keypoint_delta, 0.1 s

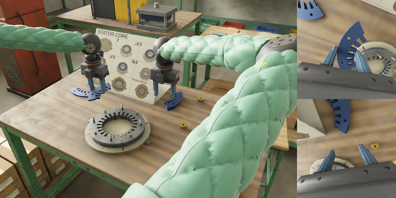R 51 576 889, 0 100 -1, 88 0 -48, 66. L -240 569 937, 0 100 0, 90 0 -44, 49. Base. Camera 677, -2 56 83, 100 3 0

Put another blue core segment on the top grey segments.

R533518544499499500501500502 L540502458474500483528500517 B500500500
